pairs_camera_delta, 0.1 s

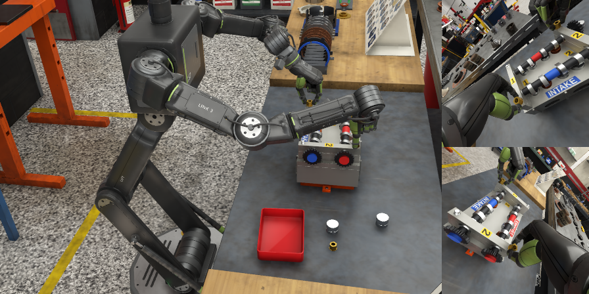R 384 -14 1478, 8 82 57, 20 -57 80, 4, tips 19 34 123, 15 62 126, 7 44 63, -10 41 56, -22 41 51. L 286 -149 1683, 7 82 57, -98 -6 21, 4, tips 12 -34 124, 15 -62 125, 7 -44 66, -9 -40 58, -22 -40 53. Base. Camera 1026, -7 -82 -57

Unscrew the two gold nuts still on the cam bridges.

R: position x=+0 y=+0 z=+0 rotation rx=-0.8 ry=-9.5 rz=-6.5 grip=-2 thumb thumb_x=-2 thumb_y=+0 thumb_z=+0 index index_x=+0 index_y=-2 index_z=+0 middle middle_x=+0 middle_y=+0 middle_z=+0 ring ring_x=+1 ring_y=+0 ring_z=+0 little little_x=+0 little_y=+0 little_z=+0 | L: position x=+0 y=+0 z=+0 rotation rx=+1.4 ry=+10.5 rz=+7.6 grip=+5 thumb thumb_x=+0 thumb_y=+4 thumb_z=+0 index index_x=+0 index_y=-4 index_z=+0 middle middle_x=+0 middle_y=+0 middle_z=+0 ring ring_x=+0 ring_y=+0 ring_z=+0 little little_x=+0 little_y=+0 little_z=+0 | base forward=+0 left=+0 turn_left=+0.0
